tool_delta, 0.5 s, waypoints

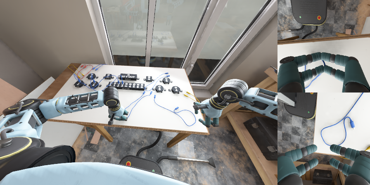R 332 472 214, 0 100 0, -7 0 100, 26, tips 19 -21 109, 19 21 109, -19 21 109, -19 -21 109. L -124 553 250, 0 100 0, -98 0 18, 0, tips 19 0 107, 19 -10 107, -19 -5 110, -19 5 111. Base. Head 12 50. Camera 588, 0 77 63, 100 0 0

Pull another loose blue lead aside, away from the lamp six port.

R500500500500500500499t500501500i500500500m500500500r500500500 L527621502499501500501t500490491i500517485m500520478r500479478
